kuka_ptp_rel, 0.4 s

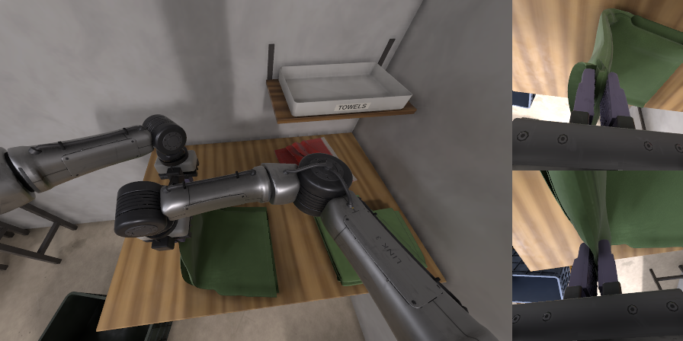R joints 84 -4 -85 94 79 -97 101, 418 146 208, 10 -1 -100, -8 -100 1, 6. L joints 105 26 -114 86 110 -78 -130, 568 133 209, -10 1 -99, -8 -100 0, 11. Torso joints 284. Base. Camera 233 -14 666, 59 -11 -80, -19 -98 0

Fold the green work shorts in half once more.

R: PTP_REL {A1 0.08, A2 6.16, A3 1.12, A4 7.87, A5 0.76, A6 -1.15, A7 1.52}
R: GRIP(5.3)
L: PTP_REL {A1 -0.28, A2 -4.52, A3 1.85, A4 -1.30, A5 0.33, A6 -0.51, A7 3.07}
L: GRIP(5.6)
